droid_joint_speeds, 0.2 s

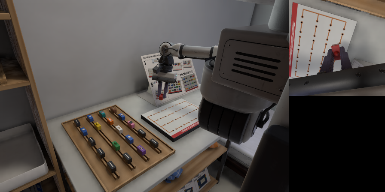R joints 79 96 -92 98 -73 89 -101, 671 -224 123, -10 18 -98, 88 48 0, 17. Torso joints 601. Base. Camera 96 345 522, 70 -56 -45, -61 -79 2

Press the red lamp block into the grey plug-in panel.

[0.19, -0.03, -0.04, -0.34, -0.03, -0.07, 0.15, 1.00, 0.000, 0.000, 0.000, 0.00]
